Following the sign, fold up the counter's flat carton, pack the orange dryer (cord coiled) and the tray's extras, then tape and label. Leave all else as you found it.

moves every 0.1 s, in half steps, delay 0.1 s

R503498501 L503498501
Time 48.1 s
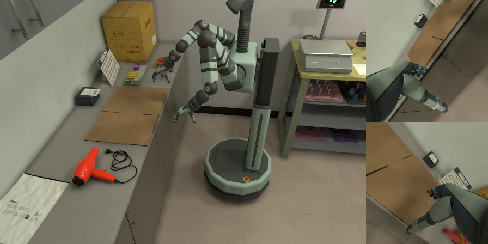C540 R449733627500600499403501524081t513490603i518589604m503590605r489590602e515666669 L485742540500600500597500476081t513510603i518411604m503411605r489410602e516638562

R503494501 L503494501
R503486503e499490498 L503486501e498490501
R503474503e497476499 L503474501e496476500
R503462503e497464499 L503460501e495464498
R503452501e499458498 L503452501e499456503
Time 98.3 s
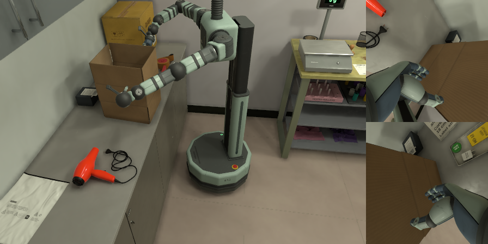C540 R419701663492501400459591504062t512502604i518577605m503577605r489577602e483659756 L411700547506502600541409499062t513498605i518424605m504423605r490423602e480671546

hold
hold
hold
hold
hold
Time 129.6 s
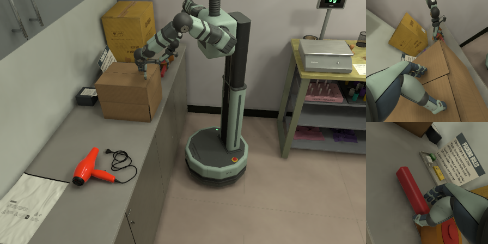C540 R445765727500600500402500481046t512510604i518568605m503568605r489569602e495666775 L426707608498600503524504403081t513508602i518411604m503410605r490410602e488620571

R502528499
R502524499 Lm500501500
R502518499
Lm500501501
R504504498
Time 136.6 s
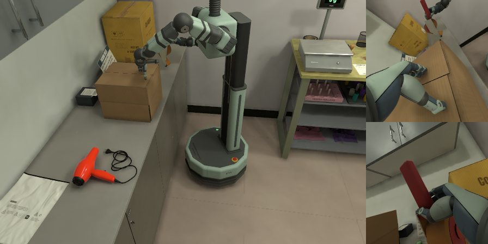C540 R455710729445504417430443543015t513525604i518555605m502550605r489547601e539678771 L426707608498600503524504403081t513508602i518411604m503411605r490410602e487620571

R432414461499476487500e445432523
R434418456499478487500
R432420453498480490500
R433422448498484490500t502545471m502480488r501495498 Lm501500500
R430424443499484492500
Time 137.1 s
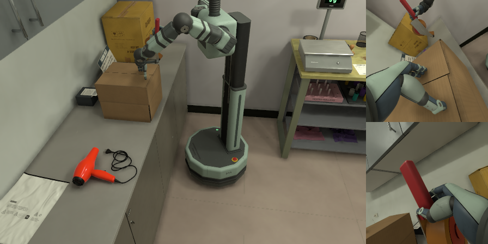C540 R437690719465508407416454528015t513525604i518555605m502550605r489547601e525662777 L426707608498600503524504403081t513508602i518411604m503411605r490410602e488620571

R431430440499486492500
R432432437500488494500t502545470m500482489 Lm500500501
R433436433500488494500 Lm500500501
R434438430500490494500
R435442428498492496500
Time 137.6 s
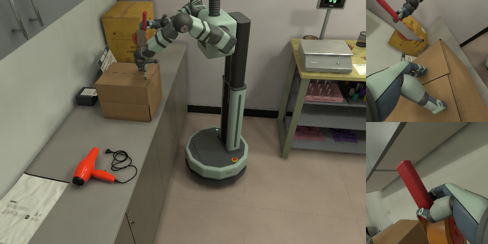C540 R419673702478509403409462517016t512524604i518553604m504551605r489548602e510662778 L426707608498600503524504403081t513508602i518411604m504410606r490410602e488620571

R436444425498494496500 Lm500500499
R438448420499494498500
R439452417499494498500
R438456415
R440458414498498501500
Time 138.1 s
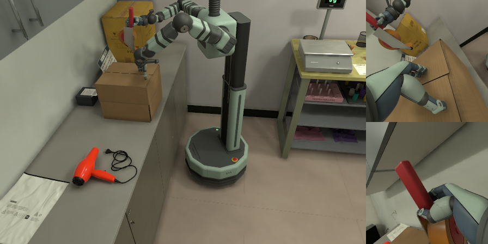C540 R402660682486508401406466511016t511524604i518553604m504551605r489548602e485661772 L426707608498600503524504403081t513508602i518411604m504410605r490410602e488620571

R442460414 Lm499500501
R441466412499498503500
R442468409499500503500
R442472407498502505500e422496422
R443474407499502507500
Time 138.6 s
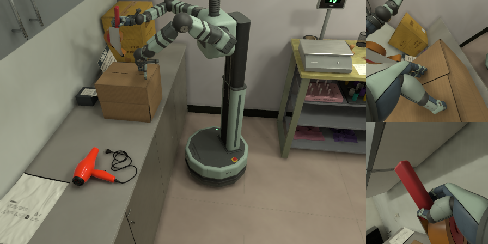C540 R386651659488506401406466509016t510524604i518553604m504551605r489549602e462656757 L426707608498600503524504403081t513508602i518411604m503410605r490410602e488620571

R443480407499502507500t506546470i499474487
R445484406498504510500
R444490404497506514500
R451496414496506517500
R459500428496506517500
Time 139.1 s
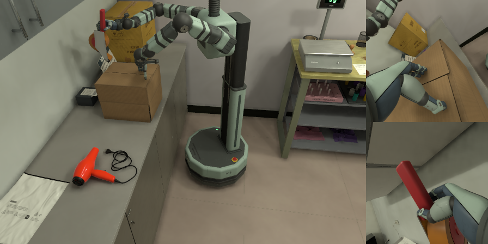C540 R370647635485503401409460513016t511524604i516553604m504551605r489548602e446657732 L426707608498600503524504403081t513508602i518411604m503410605r490410602e488620571

R475502456499504513500
R492498482
hold
hold
hold
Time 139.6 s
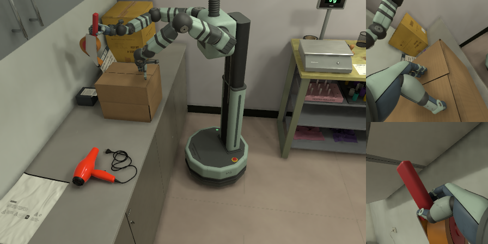C540 R364647624482500402413453515016t511524604i516553604m503550605r489548602e441659719 L426707607498600504524504403081t513507602i518411604m503410605r490410602e488620571

hold
R503498501
hold
hold
Lm501500500
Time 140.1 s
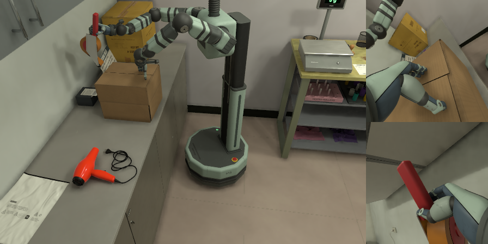C540 R364648624482500402413453516016t511524604i516553604m503550605r489548602e441659719 L426707607498600503524504403081t513508602i518411604m503410605r490410602e488620571

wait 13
Lm500501500
hold
Lm500501501
hold
hold
Rt506546469i500473486m501482490
hold
hold
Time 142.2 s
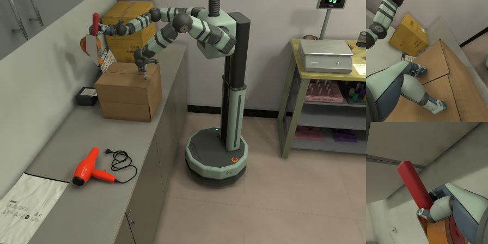C540 R364648624482500402413453516016t512524604i518553604m502550605r489548602e441659719 L426707607498600504524504403081t513508602i518411604m503410606r490410602e488620571

hold
hold
hold
Lt501499500m500501500
hold
hold
hold
hold
hold
hold
hold
Lm499500500
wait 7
Lm500500499
hold
hold
Lm500500501
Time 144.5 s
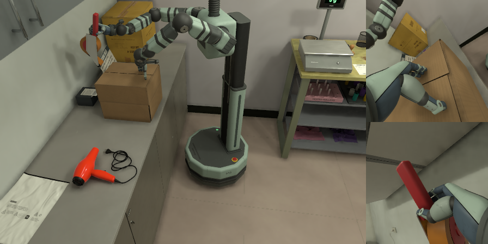C540 R364648624482500402413453516016t512524604i518553604m502550605r489548602e441659719 L426707607498600503524504403081t513508602i518411604m503410604r490410602e488620571

hold
hold
hold
Rt507546469i499473486m502481489r501495498 Lm500501501
hold
hold
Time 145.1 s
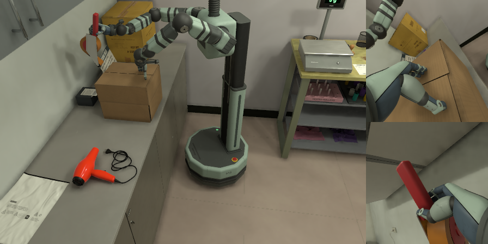C540 R364648624482500402413453516016t512524604i517553604m503550605r490547602e441659719 L426707607498600504524504403081t513508602i518411604m503410605r490410602e488620571

Rm500483491r500496499
hold
Rt503547469m499484492
Rm497486493r500499500
hold
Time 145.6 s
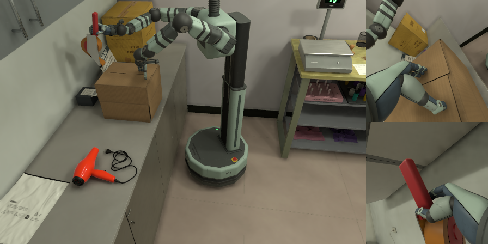C540 R364648624482500402413453516016t515523604i517553604m507550605r489546601e441659719 L426707607498600504524504403081t513508602i518411604m503410605r490410602e488620571

hold
Rt503546469m501482490r501500500
hold
hold
Rr500497498
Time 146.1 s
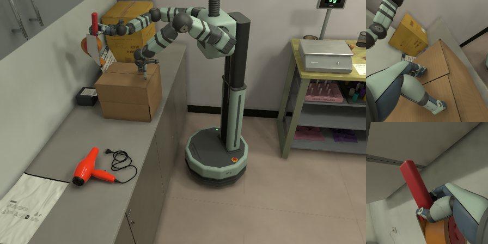C540 R364648624482500402413453516016t513524604i516553604m504550605r490547602e441659719 L426707607498600504524504403081t513508602i518411604m503410605r490410602e488620571

hold
Rm500483491r500495498
hold
hold
Rr500497499 Lm500500499
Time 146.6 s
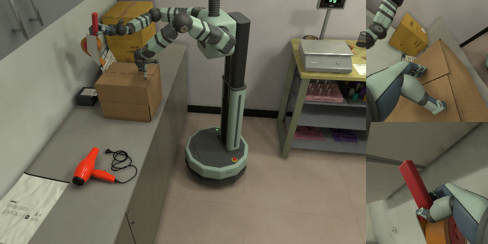C540 R364648624482500402413453516016t513524604i516553604m504550605r489546602e441659719 L426707607498600504524504403081t513508602i518411604m503410605r490410602e488620571

Rr500498499
hold
hold
Lm500500501
hold
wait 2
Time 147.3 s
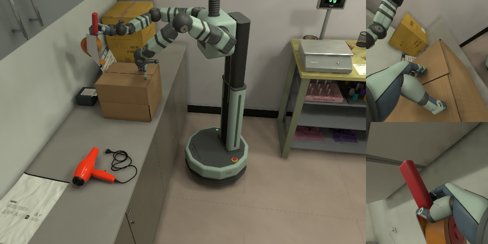C540 R364648624482500402413453516016t513524604i516553604m504550605r489547602e441659719 L426707607498600504524504403081t513508602i518411604m503410605r490410602e488620571

hold
Lm500501501
Rt503546470r501497499
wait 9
Lm500500499
hold
R503496501
R484504503499500498500 L504506498
R460514502499500492500t502546470 L504508498m500500501
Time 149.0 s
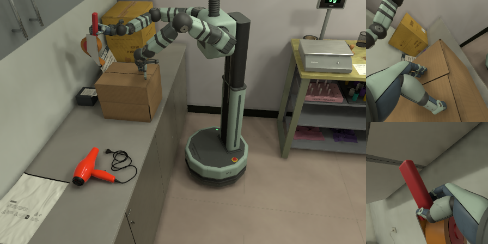C540 R364648625482500402413453516016t513524604i516553604m504550605r490547602e441659719 L426707607498600504524504403081t513508602i518411604m503410604r490410602e488620571

R436524503497500488500 L504512498
R425524501496500486500 L502514499
R434542502498500486500 L504514498t502499501m500500501
R464570502499502487500 L504514498
R488594503498502490500i500473486m500482490r501494498
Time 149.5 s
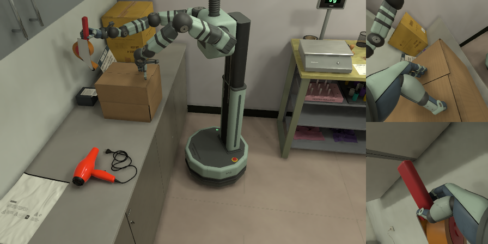C540 R348654625483500401409463516016t511524604i517553604m504551606r489548602e440664703 L426707608498600503524503403081t514509602i518411604m504411605r490410602e488620572

R500592504498500490500
R503568503497500484500
R505532502495502474500 Lm500498500
R505506502493502468500e497490529 Lt501498500
R506494504494500466500 Lm500497500
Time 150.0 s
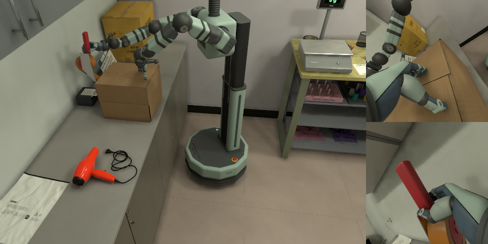C540 R346675625482500402404478517016t510524604i517553604m503551606r489549603e441672700 L426707608498600503524503403081t514509603i518411604m504412606r490410602e488620572

R506498504493500464500
R503494503493500464500i499474486m501481489 Lt501498500m500498499
R503496503493500464500 Lm500498499
R505496502493500464500t509545471i499475487r501489495
R505496502493500462500t511545472i499476488m501479488r501486494 Lm499498500
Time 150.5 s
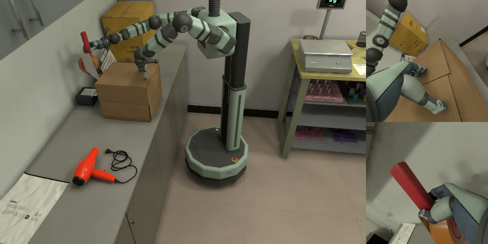C540 R347674626482500402402511518015t505524603i518551604m503552606r489552604e440667707 L426707608498600503524503403081t514508602i518411604m504410605r490410602e488620572

R504494500493500464500
R504494500495500463500t516546471i499480489m501480488
R504496500494500461500t519546471i500482490m499482490r502484493
R505494502493500462500
R506496500493500462500t524546471i499485492
